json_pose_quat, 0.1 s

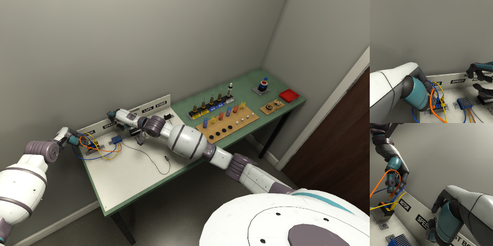R 951 23 923, 59 37 -72, 61 37 70, 9, tips 24 37 133, 26 79 135, 9 54 92. L 918 194 924, 3 -55 -83, -100 -8 1, 0, tips 21 -46 153, 24 -71 155, 9 -56 79. Base. Camera 180 145 1769, 52 -39 -76, -55 -83 5
{"right": {"position": [0.951, 0.023, 0.923], "rotation": [0.183, 0.454, 0.807, 0.329], "gripper": 0.009, "thumb": [0.024, 0.037, 0.133], "index": [0.026, 0.079, 0.135], "middle": [0.009, 0.054, 0.092]}, "left": {"position": [0.918, 0.194, 0.924], "rotation": [0.200, 0.706, -0.647, 0.208], "gripper": 0.000, "thumb": [0.021, -0.046, 0.153], "index": [0.024, -0.071, 0.155], "middle": [0.009, -0.056, 0.079]}, "base": [0.000, 0.000, 0.000]}

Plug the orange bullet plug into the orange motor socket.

{"right": {"middle": [0.009, 0.055, 0.092]}, "left": {"position": [0.917, 0.194, 0.924], "rotation": [0.198, 0.706, -0.647, 0.208], "thumb": [0.022, -0.052, 0.152], "index": [0.025, -0.066, 0.153]}}
